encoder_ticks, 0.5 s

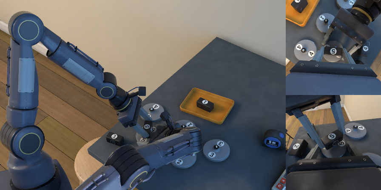R joints -28 84 -3 47 46 73 65, 462 257 887, -49 70 -52, 82 58 0, 89. L joints 28 19 14 123 -25 10 -19, 455 266 925, 47 -18 -87, -37 -93 0, 59. Torso joints 525. Camera 357 -824 2162, 7 71 -70, 97 -20 -11
1728,3005,2017,2581,2567,2874,2784,89,2371,2261,2212,3452,1766,2164,1830,59,525

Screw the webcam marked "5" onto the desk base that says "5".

1729,3005,2018,2581,2568,2872,2783,73,2665,2376,2520,3306,1878,2440,1285,47,524
